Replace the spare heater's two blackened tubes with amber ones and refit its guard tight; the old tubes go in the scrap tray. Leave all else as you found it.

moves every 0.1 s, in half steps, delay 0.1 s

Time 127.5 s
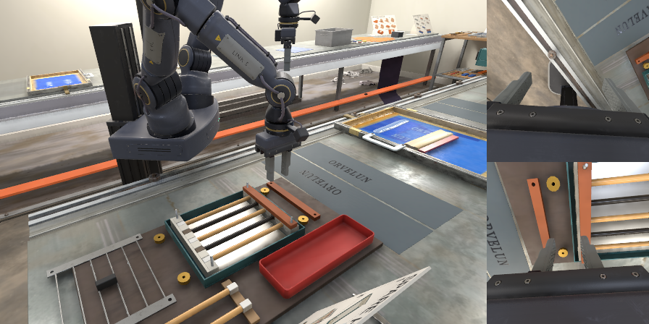C529 R516607421500600501416500445038e459495427 L537558530500600500487500401110e480479580

R467496474498500499500
R484496487
hold
hold
hold
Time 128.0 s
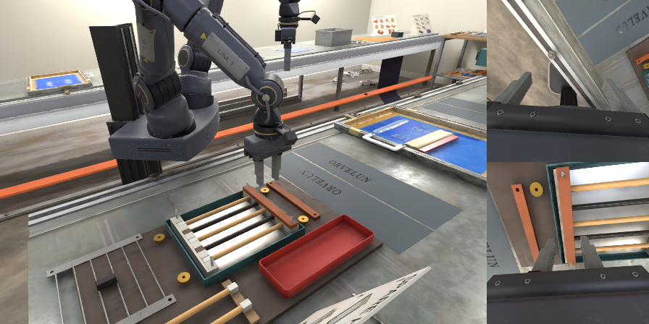C529 R512606417500600500416500445038e456494427 L537558530500600500487500401110e480479580

R496520502
R496542502
R499556502
R499560502
R499552502
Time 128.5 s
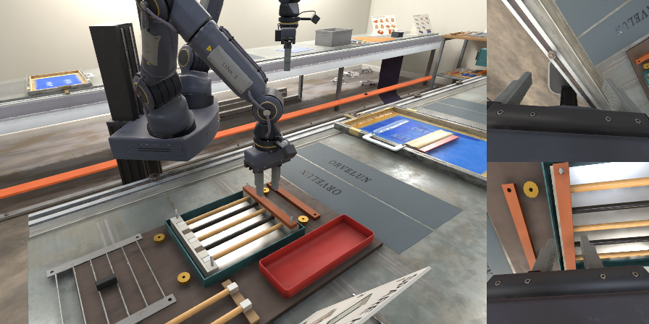C529 R512616417500600501416500445038e460498424 L537558530500600500487500401110e480479580

R497540501
R497528501e513522487
R498524503
R498514503
hold
